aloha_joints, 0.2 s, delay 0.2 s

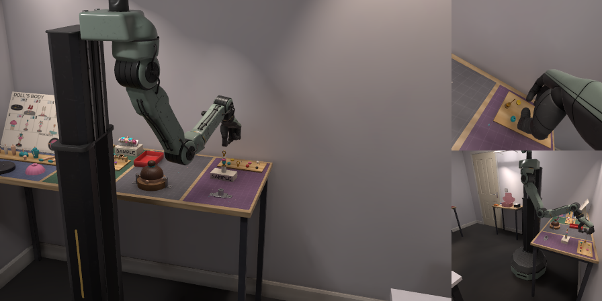R joints -67 28 89 5 -80 -8, 300 624 904, 0 -1 -100, 24 97 -1, 9, tips 22 37 129, 24 76 131, 8 52 90, -13 49 80. Torso joints 648. Base. Camera 555 -1421 1637, -12 93 -35, 99 14 2
[-1.174, 0.480, 1.545, 0.094, -1.397, -0.141, 0.08, 0.022, 0.037, 0.129, 0.024, 0.076, 0.131, 0.008, 0.052, 0.090, -0.013, 0.049, 0.080, 0.648, 0.000, 0.000, 0.000]

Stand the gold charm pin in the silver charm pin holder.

[-1.227, 0.501, 1.443, 0.066, -1.303, -0.099, 0.07, 0.022, 0.037, 0.129, 0.023, 0.076, 0.130, 0.008, 0.052, 0.090, -0.014, 0.049, 0.079, 0.648, 0.000, 0.000, 0.000]
